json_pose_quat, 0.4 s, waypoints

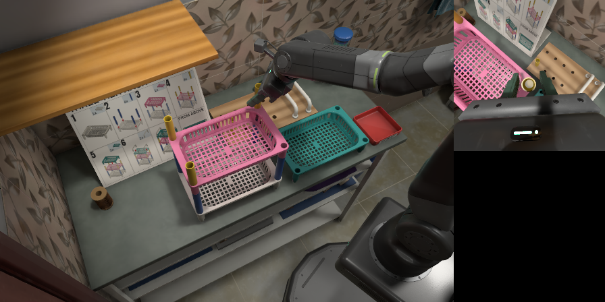R 583 -10 280, 49 20 -85, 38 -92 0, 41. Camera 189 515 1000, 38 -40 -83, -74 -67 -2
{"arm": {"position": [0.583, -0.010, 0.280], "rotation": [0.051, -0.943, -0.187, -0.272], "gripper": 0.041}}

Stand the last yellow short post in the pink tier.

{"arm": {"position": [0.580, -0.011, 0.315], "rotation": [0.056, -0.939, -0.203, -0.271]}}
